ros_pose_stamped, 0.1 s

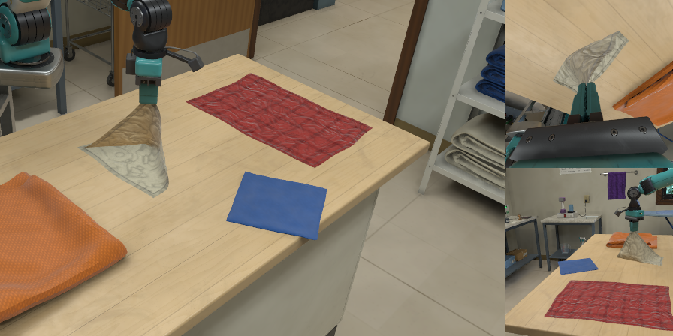R 570 -460 185, 0 0 -100, 2 -100 0, 1. Camera 630 -1671 823, 13 82 -55, 99 -8 12
pose: {position: {x: 0.5698, y: -0.4595, z: 0.1845}, orientation: {x: 1.000, y: 0.011, z: -0.001, w: 0.001}}
gripper: {position: 0.0013}

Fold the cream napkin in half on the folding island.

pose: {position: {x: 0.6015, y: -0.4429, z: 0.1863}, orientation: {x: 1.000, y: 0.012, z: -0.002, w: 0.000}}
gripper: {position: 0.0000}
